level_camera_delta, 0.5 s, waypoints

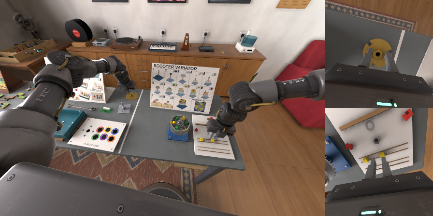R 268 531 268, -1 100 -1, 97 1 -23, 17. L -246 548 663, 4 94 34, 99 0 -11, 36. Base. Camera 592, 0 75 67, 100 0 0

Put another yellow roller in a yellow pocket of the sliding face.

R512510497500490500500 L499500500 B500500500
